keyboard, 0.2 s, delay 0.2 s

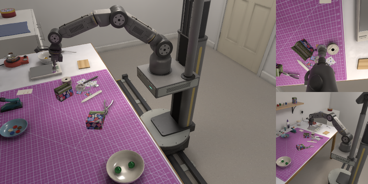R -492 652 1120, -23 97 -10, -41 0 91, 0. Base. Camera 792, -1 59 81, 100 1 0

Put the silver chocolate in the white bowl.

B -1 -63 0.0
